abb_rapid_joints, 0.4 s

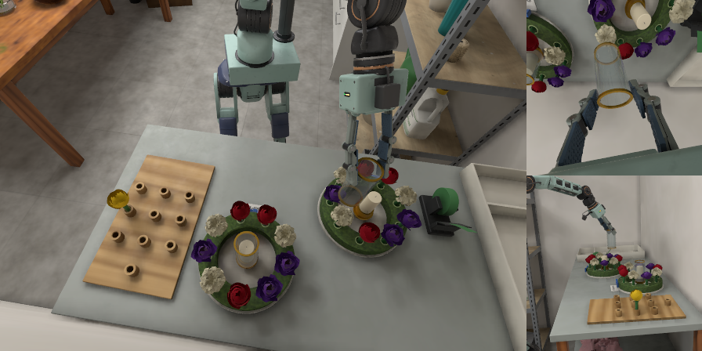R joints 16 26 41 84 -33 44 27, 690 130 295, 57 6 -82, -12 99 -1, 55. Torso joints 341. Base. Camera 930 -136 716, -52 12 -85, 16 99 4
MoveAbsJ [16.2,26.5,40.8,83.7,-33.3,44.0,27.2], vmax, fine, tool0;
g_MoveTo 55.5;
Set_torso [340.6];
Set_base [0.0,0.0,0.0];

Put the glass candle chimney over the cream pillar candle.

MoveAbsJ [7.6,27.9,39.2,83.4,-36.2,44.1,32.7], vmax, fine, tool0;
g_MoveTo 53.7;
Set_base [-0.1,0.2,0.0];
